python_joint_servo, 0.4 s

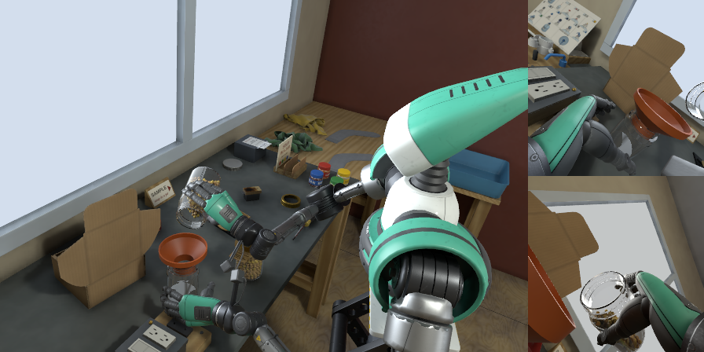R joints 44 21 -70 103 -61 -86 56, 559 -70 234, 79 -55 -28, 46 23 85, 86, tips 15 -6 125, 21 95 125, 4 94 126, -12 93 121, -27 90 109. L joints 3 37 -28 115 -2 -27 113, 510 94 88, 47 -80 -37, -86 -51 1, 96, tips 15 12 123, 21 -106 124, 4 -106 125, -13 -107 122, -28 -104 102. Torso joints 318. Base. Camera 232 819 862, 15 -86 -49, -97 -23 11
right.servo_j([0.774, 0.370, -1.218, 1.794, -1.063, -1.505, 0.978])
right.gripper.move(0.086)
right.move_thumb(0.015, -0.006, 0.125)
right.move_index(0.021, 0.095, 0.125)
right.move_middle(0.004, 0.094, 0.126)
right.move_ring(-0.012, 0.093, 0.121)
right.move_little(-0.027, 0.090, 0.109)
left.servo_j([0.052, 0.641, -0.486, 2.004, -0.043, -0.472, 1.973])
left.gripper.move(0.096)
left.move_thumb(0.015, 0.012, 0.123)
left.move_index(0.021, -0.106, 0.124)
left.move_middle(0.004, -0.106, 0.125)
left.move_ring(-0.013, -0.107, 0.122)
left.move_little(-0.028, -0.104, 0.102)
torso.move(0.318)
base.move(0.000, 0.000, 0.000)

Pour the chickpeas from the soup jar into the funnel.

right.servo_j([0.794, 0.369, -1.248, 1.781, -1.086, -1.490, 0.903])
right.gripper.move(0.070)
right.move_thumb(0.014, 0.039, 0.125)
right.move_index(0.021, 0.067, 0.125)
right.move_middle(0.004, 0.080, 0.124)
right.move_ring(-0.012, 0.087, 0.122)
left.servo_j([0.050, 0.642, -0.485, 2.005, -0.044, -0.472, 1.974])
